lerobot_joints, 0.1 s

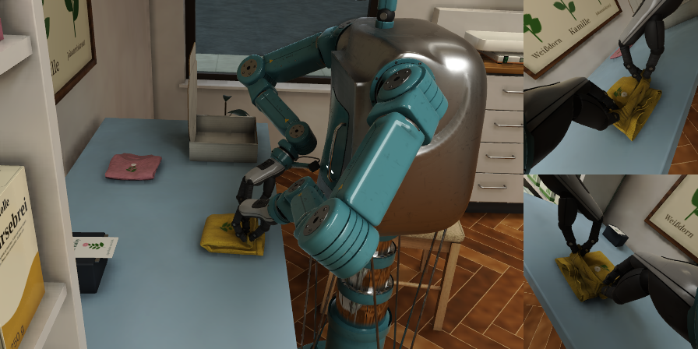R joints 69 30 -125 133 -12 -79 111, 304 -36 47, 15 21 -97, 91 35 22, 0, tips 18 44 123, 22 58 126, 4 54 124. L joints 53 51 -105 133 -12 -54 85, 315 79 46, 12 -23 -97, -84 50 -23, 0, tips 16 -43 123, 22 -57 126, 4 -55 125. Torso joints 357. Base. Camera 372 1104 710, -7 -90 -44, -100 5 5
{"right_j1.pos": 69.4, "right_j2.pos": 29.6, "right_j3.pos": -125.4, "right_j4.pos": 132.8, "right_j5.pos": -12.5, "right_j6.pos": -79.1, "right_j7.pos": 110.6, "right_grip.pos": 0, "right_thumb_x.pos": 17.5, "right_thumb_y.pos": 44.1, "right_thumb_z.pos": 122.6, "right_index_x.pos": 22.4, "right_index_y.pos": 58.5, "right_index_z.pos": 126.1, "right_middle_x.pos": 3.6, "right_middle_y.pos": 53.8, "right_middle_z.pos": 124.2, "left_j1.pos": 53.5, "left_j2.pos": 50.8, "left_j3.pos": -104.7, "left_j4.pos": 133.5, "left_j5.pos": -12.5, "left_j6.pos": -54.4, "left_j7.pos": 85.2, "left_grip.pos": 0, "left_thumb_x.pos": 15.8, "left_thumb_y.pos": -43.2, "left_thumb_z.pos": 122.6, "left_index_x.pos": 22.1, "left_index_y.pos": -57.4, "left_index_z.pos": 126.1, "left_middle_x.pos": 3.8, "left_middle_y.pos": -55.1, "left_middle_z.pos": 125.1, "t1.pos": 356.8, "forward.pos": 0.0, "left.pos": 0.0, "turn_left.pos": 0.0}

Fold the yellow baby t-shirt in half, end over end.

{"right_j1.pos": 72.3, "right_j2.pos": 29.5, "right_j3.pos": -122.9, "right_j4.pos": 133.0, "right_j5.pos": -2.6, "right_j6.pos": -76.6, "right_j7.pos": 108.7, "right_grip.pos": 4, "right_thumb_x.pos": 15.5, "right_thumb_y.pos": 35.1, "right_thumb_z.pos": 123.6, "right_index_x.pos": 21.3, "right_index_y.pos": 60.0, "right_index_z.pos": 124.6, "right_middle_x.pos": 4.2, "right_middle_y.pos": 60.8, "right_middle_z.pos": 124.7, "left_j1.pos": 59.4, "left_j2.pos": 48.7, "left_j3.pos": -106.1, "left_j4.pos": 133.6, "left_j5.pos": -0.9, "left_j6.pos": -56.7, "left_j7.pos": 82.6, "left_grip.pos": 5, "left_thumb_x.pos": 15.3, "left_thumb_y.pos": -34.7, "left_thumb_z.pos": 123.6, "left_index_x.pos": 21.1, "left_index_y.pos": -59.9, "left_index_z.pos": 124.6, "left_middle_x.pos": 4.3, "left_middle_y.pos": -61.1, "left_middle_z.pos": 124.5, "t1.pos": 356.6, "forward.pos": 0.0, "left.pos": 0.0, "turn_left.pos": 0.0}
